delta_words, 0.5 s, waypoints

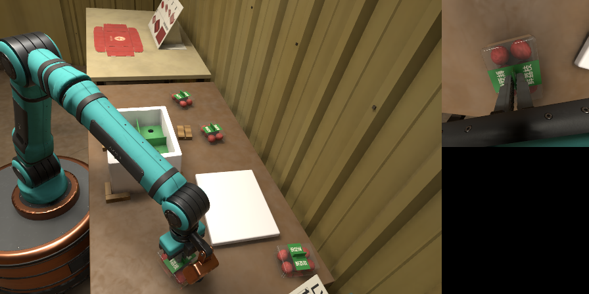R 3 747 390, 0 100 0, 74 0 67, 7. Base. Camera 810, 10 65 75, 99 -15 0

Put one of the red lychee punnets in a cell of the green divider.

R left 10 up 31 away 14 cw 2 close 7
